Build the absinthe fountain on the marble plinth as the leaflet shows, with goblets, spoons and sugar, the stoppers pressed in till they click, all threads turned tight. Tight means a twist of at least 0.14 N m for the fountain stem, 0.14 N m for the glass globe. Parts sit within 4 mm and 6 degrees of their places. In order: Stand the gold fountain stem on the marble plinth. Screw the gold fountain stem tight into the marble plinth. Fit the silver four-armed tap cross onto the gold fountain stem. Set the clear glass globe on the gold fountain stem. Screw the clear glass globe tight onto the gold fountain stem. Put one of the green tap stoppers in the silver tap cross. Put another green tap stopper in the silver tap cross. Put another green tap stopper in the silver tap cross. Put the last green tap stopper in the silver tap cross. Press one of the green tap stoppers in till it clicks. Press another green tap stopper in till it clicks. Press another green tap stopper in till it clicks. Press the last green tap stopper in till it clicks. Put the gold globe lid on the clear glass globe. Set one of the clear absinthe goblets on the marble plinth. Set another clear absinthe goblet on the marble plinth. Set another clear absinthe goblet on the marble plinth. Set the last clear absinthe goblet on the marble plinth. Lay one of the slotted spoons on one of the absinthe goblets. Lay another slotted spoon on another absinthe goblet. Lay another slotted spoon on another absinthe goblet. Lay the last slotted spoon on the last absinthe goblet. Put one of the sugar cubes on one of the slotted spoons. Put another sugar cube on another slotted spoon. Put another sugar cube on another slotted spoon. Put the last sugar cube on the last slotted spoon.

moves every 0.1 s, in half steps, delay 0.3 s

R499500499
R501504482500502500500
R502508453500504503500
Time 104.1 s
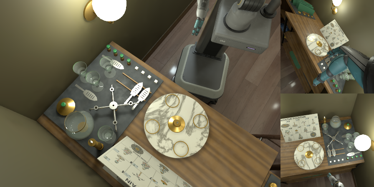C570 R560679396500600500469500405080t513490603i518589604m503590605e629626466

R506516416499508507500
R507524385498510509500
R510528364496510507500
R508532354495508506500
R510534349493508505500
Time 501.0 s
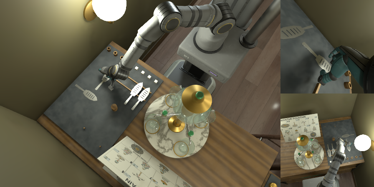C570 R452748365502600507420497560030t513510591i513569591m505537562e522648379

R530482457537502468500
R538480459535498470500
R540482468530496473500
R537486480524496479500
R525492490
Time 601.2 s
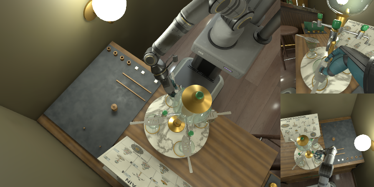C570 R538716332554584504507500400015t512520604i513559605m506536562e558623380

hold
hold
hold
B501499500
B506492500
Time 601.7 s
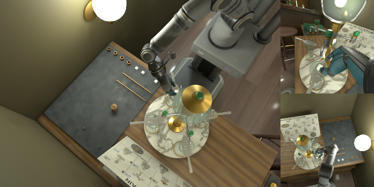C570 R535710332554584504507500400015t512520604i513559605m505536562e559622381

B515480500
B523469500
R490502499 B527463500
B525465500
B519474500
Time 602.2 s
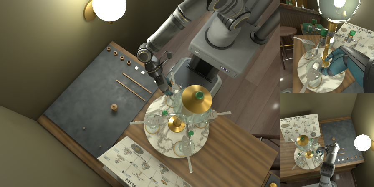C570 R529710332554584504507500400015t512520604i513559605m505536562e555622381

B509488500
hold
hold
hold
hold
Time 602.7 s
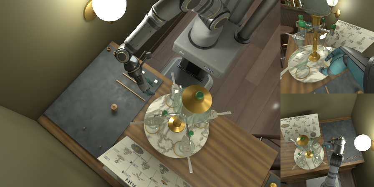C570 R511710332554584504507500400015t512520604i513559605m505536562e536622382

R497504506500490500500t500498500i500502500
R498508514501480501500t500496500i500504500
R494516524503468500500
R490526532503460500500
R488534535503452500500
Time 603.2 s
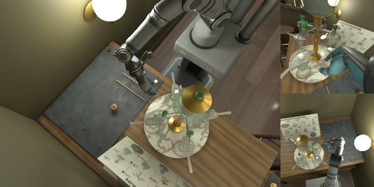C570 R512710333554584505509500400016t512519604i513560606m505536562e536622382

R486542539503450500500
R486552542501448499500
R489562544501450499500
R497574548501450499500
R502580551501450499500
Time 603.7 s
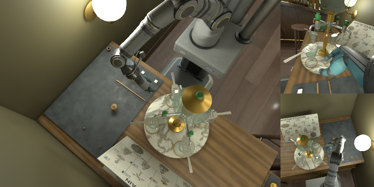C570 R510715339550584520535502406020t512516604i513563606m505536562e531629379

R511584550499450499500
R515578546499452499500
R516564539497458500500
R511546529497468500500
R508528518497480500500
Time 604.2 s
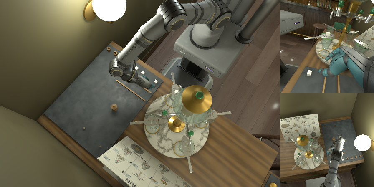C570 R510732350540583538568501426020t512516604i513563606m505536562e524641375

R503514511
R502506504500496500500
hold
hold
hold
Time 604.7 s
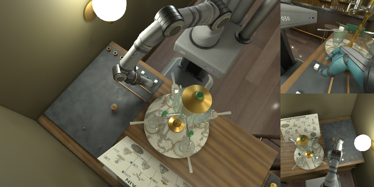C570 R511739355533584543579500439020t512516604i513563606m505536562e523646373

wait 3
R512514505500498500500
R520528510500496500500
R525536514
R523536513500496500500
R518536513
R513534512
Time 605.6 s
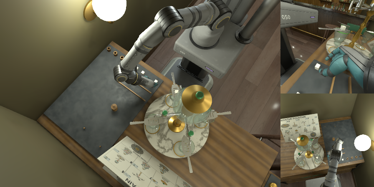C570 R513741356533584544580500440020t512516604i513563606m505536562e523647373

R511532512
R509530511
hold
hold
R501504501
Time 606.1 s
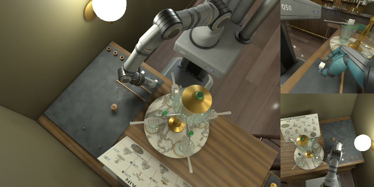C570 R517749358532584544581500442020t512516604i513563606m505536562e522650373

Rt501503500i500497500
Rt501505500i500495500
Rt500505500i499495500
Rt500504500i500494500
Rt500504500i500494500
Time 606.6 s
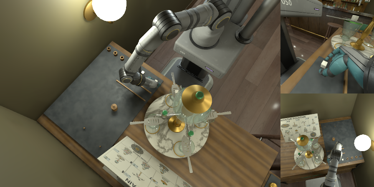C570 R517751359532584544581500442020t512517604i513562606m505536562e521651373

Ri500494500
Rt500504500i500494500
Rt500504500i501494500
Rt500504500i501493500
Rt500502499i501496498
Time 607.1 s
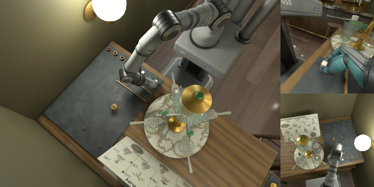C570 R517751359532584544581500442010t513523604i513555606m505536562e521651373

Rt500506498i501492497m500500498
Rm501500497
Rt501509498i501493498
Rm500500497
Rm500500497
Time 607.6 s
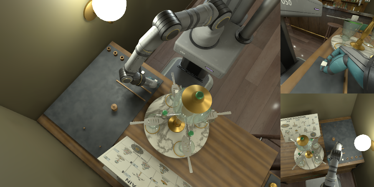C570 R517751359532584544581500442006t513524604i514549606m505536562e521651373

hold
Rt501507498m500500497
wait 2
R500482500e507486495
R500462500m500501499
R500446500
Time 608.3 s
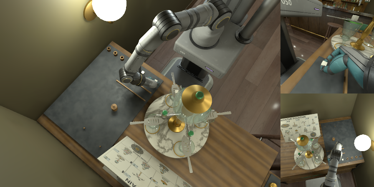C570 R517751359532584544581500442005t513525604i514550606m505536556e521651373

R499442501
R499456501
R500474500
hold
R500496500
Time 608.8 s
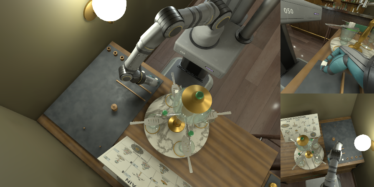C570 R517745359532584544581500442005t513525604i514550606m505537554e523646373

hold
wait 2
R490486478500510500500
R482470451501520501500
R472452421501532501500
R465440401501540501500
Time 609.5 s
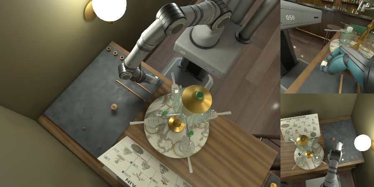C570 R517741359532584544581500442005t513525604i514550606m505537554e524643373

R463430389500546500500
R463426383500548500500
R464424381500550500500
R466426380500550500500
R470430375499550499500
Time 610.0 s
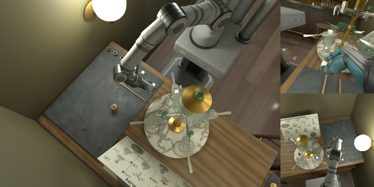C570 R512733344539584538567502426005t513525604i514550606m505537554e525643373

R475434372499550499500
R484446372499550499500
R492460374497548500500
R500478390497540500500
R503492413497532500500
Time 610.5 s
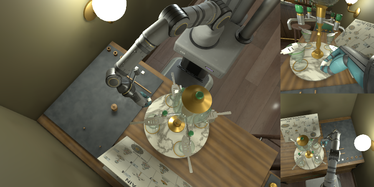C570 R506718319550584523539502408005t513525604i514550606m505537554e526642370

R504500445497520500500
R503502470
hold
R498502496499502501500
R500500500t502507499
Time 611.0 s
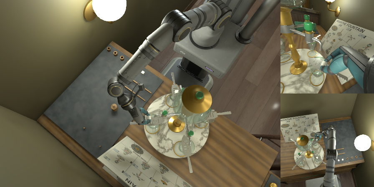C570 R505713298554584508513501401005t513525604i514550606m505537554e528644366

hold
hold
hold
hold
hold
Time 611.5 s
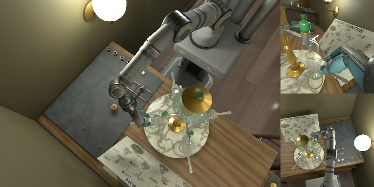C570 R505714297554584506511500401006t514525605i514550606m505537554e529644366

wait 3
R514506505e510490495
R527510506
R533514505
R527516503
R517518502
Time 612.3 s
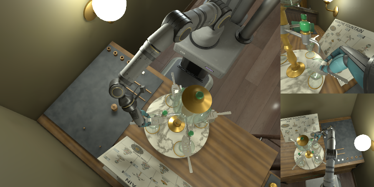C570 R505714297554584506511500401006t514525605i514550606m505537554e529643366

R507518501t500506498i500494498
R504514501t500502500i500498500
Rt500499500i500501500
Rt500499500i500501500
Rt500498500i500502500
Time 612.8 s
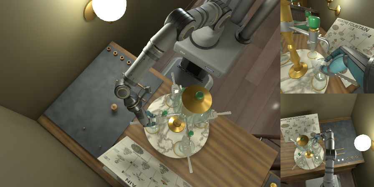C570 R511717297554584506511500401006t514525605i513550606m505537554e531641365

Rt500498500i500502500
Rt500495500i500507500m500500501
Ri500507499m500501503
Rt499498499m500501504
Rm500499505
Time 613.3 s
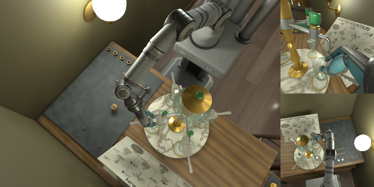C570 R511718297554584506511500401010t514522605i513552606m505537554e531641365

Rm500499505
hold
hold
R477482498
R457468499501502499500
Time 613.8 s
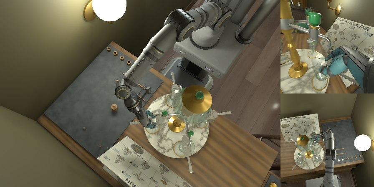C570 R511718297554584506511500401015t513520604i513559605m505537560e531641365

R436458517501508499500
R428460543501516496500t499496500i499504500
R437482578501528493500
R454508607500538492500
R475534623498544493500i500501500
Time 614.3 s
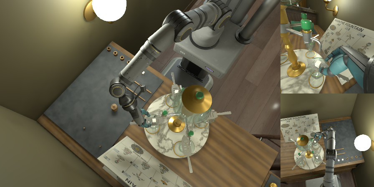C570 R504714298554584505509500400016t513520604i513559605m505537562e529643366

R492550631497546497500
R506560630499546501500
R515564630500546503500
R518564629501544501500e503468557
R518562629501540501500
